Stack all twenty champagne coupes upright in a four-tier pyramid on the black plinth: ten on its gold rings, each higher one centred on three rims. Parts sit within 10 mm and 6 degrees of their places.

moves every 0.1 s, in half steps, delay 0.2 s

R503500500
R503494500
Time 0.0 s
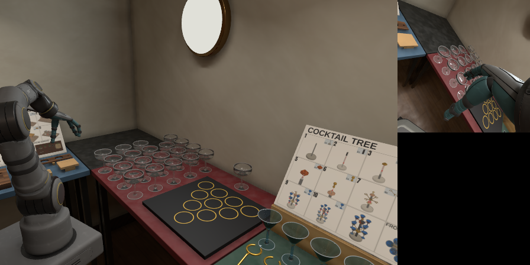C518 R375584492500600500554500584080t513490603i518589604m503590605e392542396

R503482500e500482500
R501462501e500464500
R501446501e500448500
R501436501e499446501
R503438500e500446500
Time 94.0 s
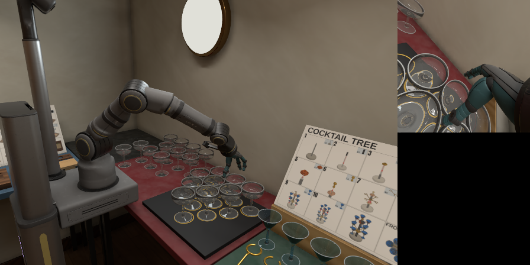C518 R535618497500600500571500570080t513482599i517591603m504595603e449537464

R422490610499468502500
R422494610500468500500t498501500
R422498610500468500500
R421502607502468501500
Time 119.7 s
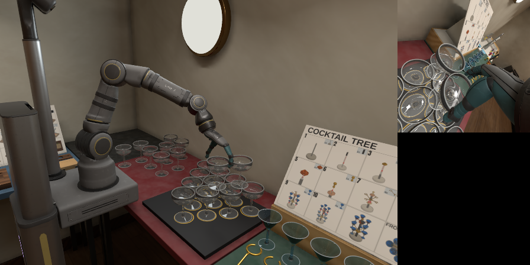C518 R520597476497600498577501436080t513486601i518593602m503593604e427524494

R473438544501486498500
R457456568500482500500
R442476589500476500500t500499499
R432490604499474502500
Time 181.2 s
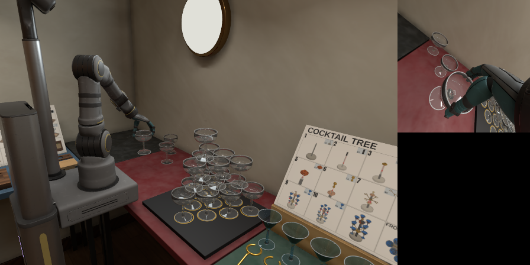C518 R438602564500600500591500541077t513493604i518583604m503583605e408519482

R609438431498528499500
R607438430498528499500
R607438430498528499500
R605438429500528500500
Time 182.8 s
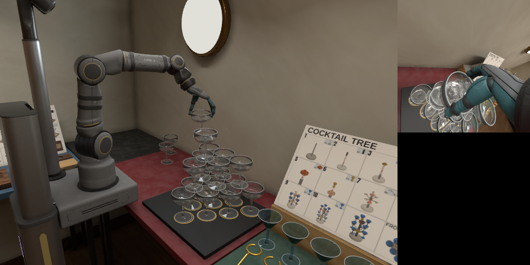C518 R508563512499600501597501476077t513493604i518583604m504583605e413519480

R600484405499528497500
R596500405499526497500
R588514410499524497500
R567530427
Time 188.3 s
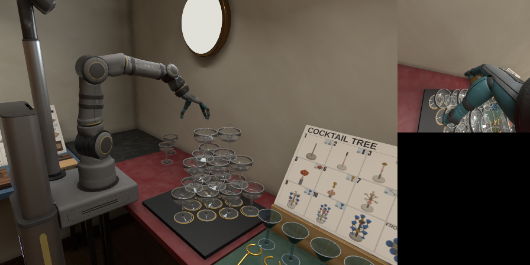C518 R494577540500600500600500508080t513484600i517592603m503596602e412519482

R435564601500468500500
R435564601501470503500
R436564600501470503500i500503498
R438564601502470501500
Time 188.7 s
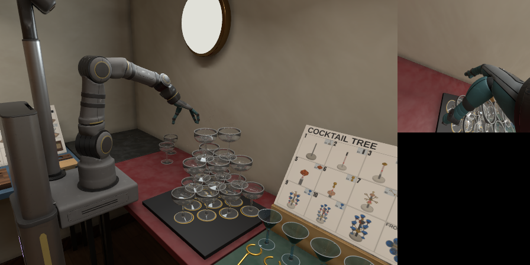C518 R484587555501600499597499525080t513484600i517592603m503596602e412520487

R438566601502470501500e496516567
R438566601502468501500
R438564601500468500500
R438566601500468500500
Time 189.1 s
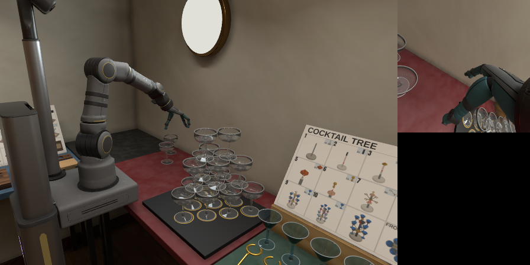C518 R472599575500600499590500543080t513484600i517592603m503596602e413523500

R443568592503472499500
R453570575502478501500
R469568551
R485564526502494501500
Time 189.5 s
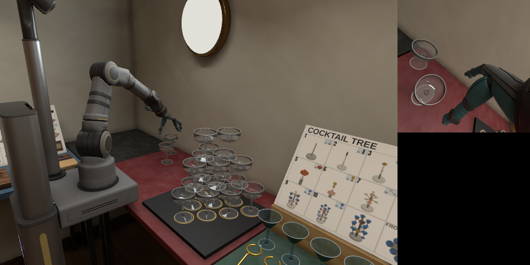C518 R461611592500600499581500559080t513484600i517592603m503596602e412528513

R495550509
hold
hold
hold
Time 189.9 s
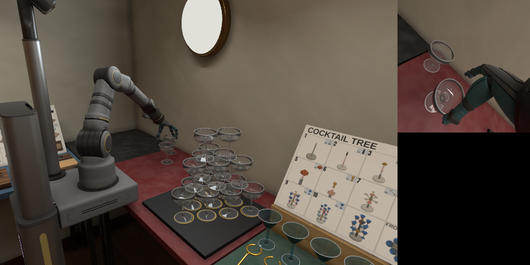C518 R458621597500600500578500562080t513484600i517592603m503596602e412532518

hold
hold
R503500499
R504500498
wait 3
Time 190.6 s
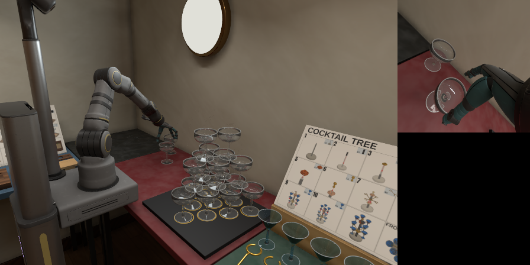C518 R458622597500600500578500562080t513484600i517593603m503596602e412532519

hold
R503520499
R503540499t500502501i500500499m500497501
R503552499t500503501i500498500m500499500
R501546498t500501501i500495502m500498501
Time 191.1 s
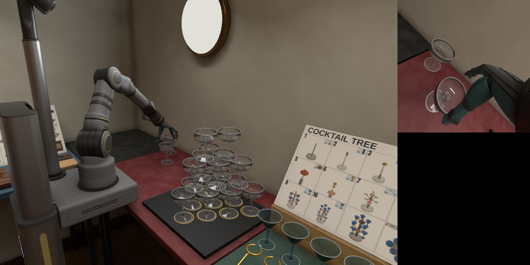C518 R458624597500600500578500562080t513484600i517593603m503596602e412533520

R501528498t500506503i500493502m500494503
R501512498t500510504i501494501m500489503
Rt500511503i501500500m500489502
Rt500499500m500490501
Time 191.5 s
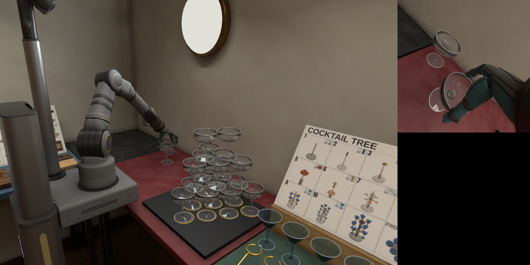C518 R458631597500600500578500562080t513486602i517586605m504592604e411536523

Rt500513504i500492502m500500501
R503500499t501526504i499481503m500498501
Rt501539504i499475503m500495501
Rt501538503
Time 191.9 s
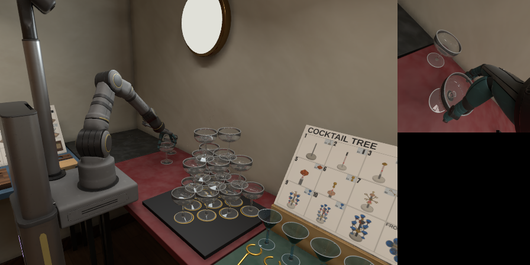C518 R458631597500600500578500562080t513487602i518585606m504583606e411536523

Ri499476502m500494500
R503502499t502537502i498475501
R503494499
R503484499
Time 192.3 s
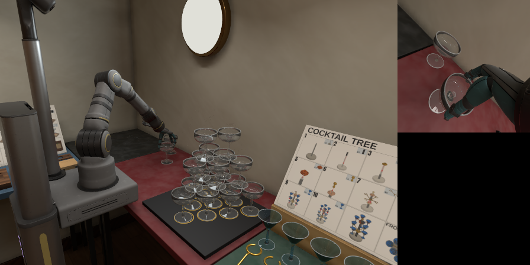C518 R458630597500600501578500562079t512490603i518584606m503581606e411535523

R504464498m500493500
R505446491
R516436472500502500500
R530430451500504500500
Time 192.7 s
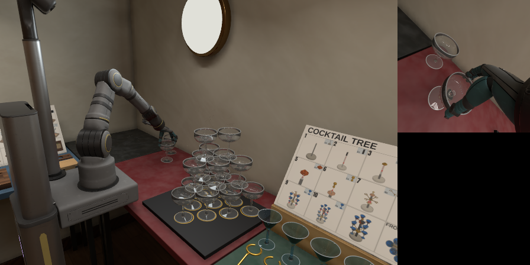C518 R459626596500600500578500562077t513492604i517582606m503582606e412533520

R546426427500510500500
R557422413500514500500
R562420404500516500500
R564420400498516499500
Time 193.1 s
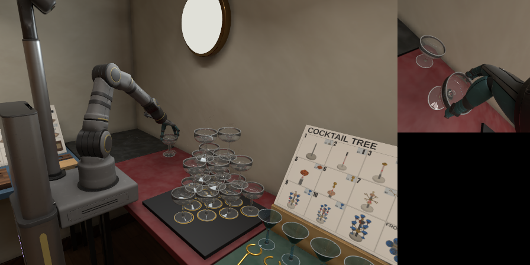C518 R465613586500600501581500559077t513493604i517582606m503582606e413526509

R564418400498516499500
R564420400497518501500
R564420400499518502500
R564420400499518502500
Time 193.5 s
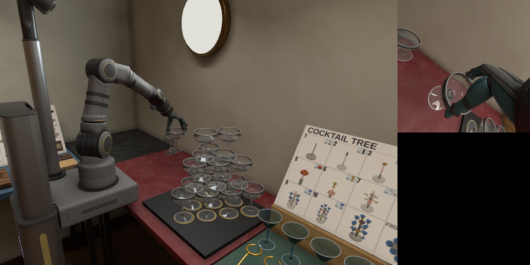C518 R474601571501600500586499552077t513493604i517582606m503582606e414522498

R564420400500518500500t501533502m501491500
R564420400498518499500
R564420400498518499500
R564420400500516500500
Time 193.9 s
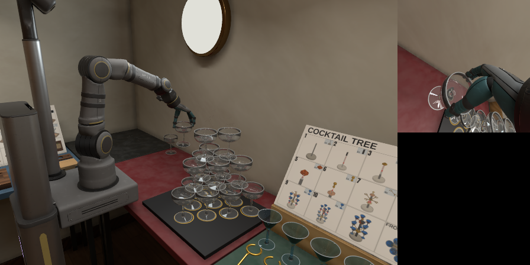C518 R486586552500600500591500541077t513492604i517582606m504582606e412519483

R565424401500516500500
R567430398500516500500
R569442394498518499500
R570452388500518500500
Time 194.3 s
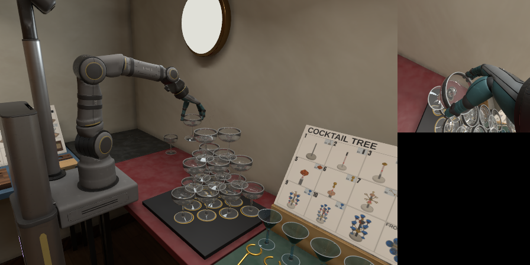C518 R497573535500600500595500532077t513492604i517582606m504582606e411519477

R571464386500518500500
R570472388500516500500
R562486404498512499500
R547498421498508499500
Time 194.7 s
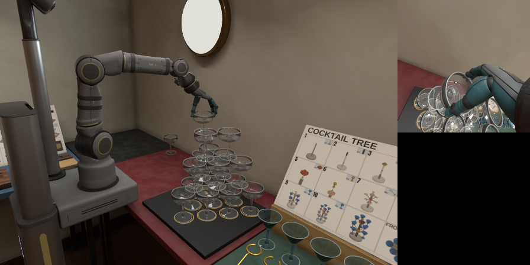C518 R509566516500600501598500522077t513492604i517582606m504582606e412519477

R531516442
R517526459
R507524476
hold
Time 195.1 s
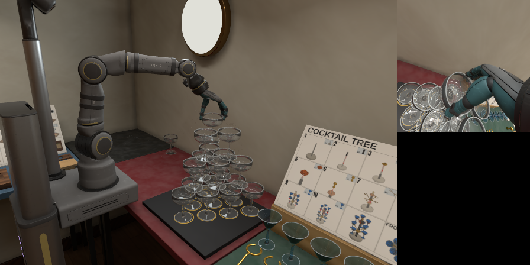C518 R515566505500600500598500519077t513492604i517582606m504582606e414519479

hold
Rt501532502i499476501
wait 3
R502500501
hold
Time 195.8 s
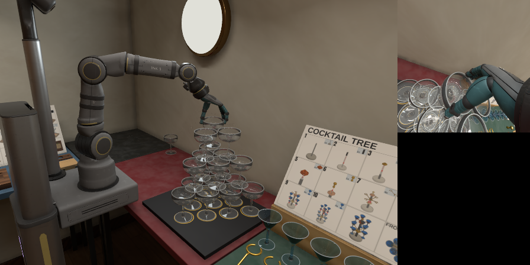C518 R516569503500600500598500519077t513492604i517582606m504582606e414519479

hold
R500510496493500501500
R499520490488500500500
R499526490488500500500
R500522491t501523503i499482502m500493501
R501516494t500508502i500494501m500498500
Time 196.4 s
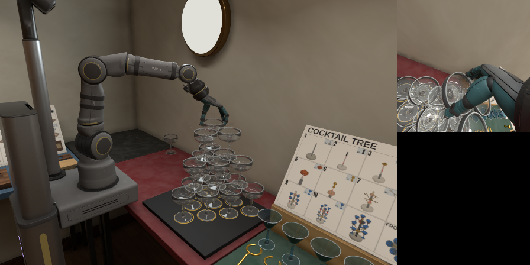C518 R516571502500600496598501519077t513492604i517582606m504582606e414519479

Rt500499500i500501500m500501500
Rt500499500i500501500
Rt500499500i500502500m500502500
Ri500501500m500503500
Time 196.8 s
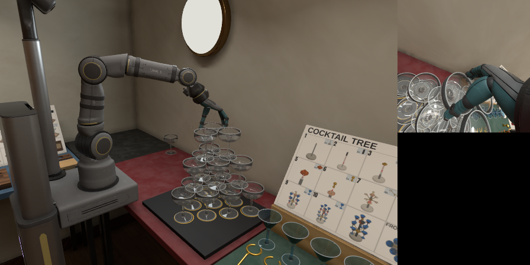C518 R516574501500600494598501519080t513488603i518586605m504584606e414519479

Rt500497499i500504499m500507499
Rt500495497i500507497m500509498
Rt500495497i500508496
Rt500499499i500504498
hold
R500478500504500500500i500502499
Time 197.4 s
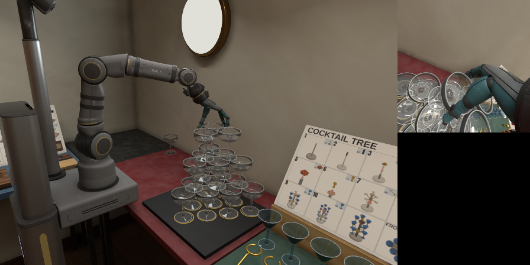C518 R516574501500600494598501519080t513483600i518591604m504592604e414519479

R500452500512500500500
R494438510512498500500
R489442528509496500500t500503502i500501500m500498501
R476464558502490501500t500498499i500505497m500503498
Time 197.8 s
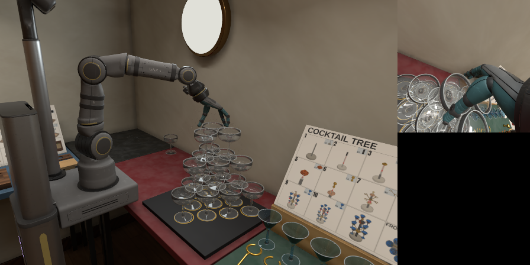C518 R515569501500600498598500519080t513485601i517590604m504593604e413519478

R466486584500486500500
R458512603499480502500
R455528612500478500500
R453542616502478501500
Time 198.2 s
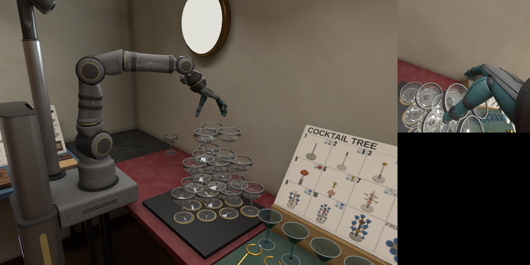C518 R512563509500600500597500523080t513485601i517592602m504594603e412519477

R453548616502478501500
R451552615502476501500
R454554614500476500500
R454554614500476500500
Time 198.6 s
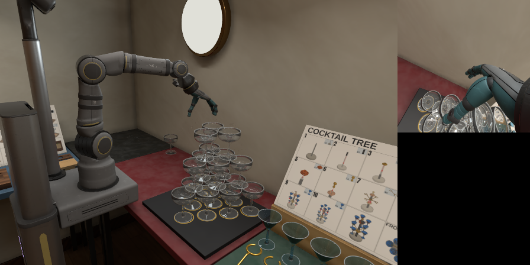C518 R503570531500600500593500537080t513483600i517595601m504596602e412519480

R454554614500478500500
R454554614502478501500
R452554613502476501500
R452554613502476501500
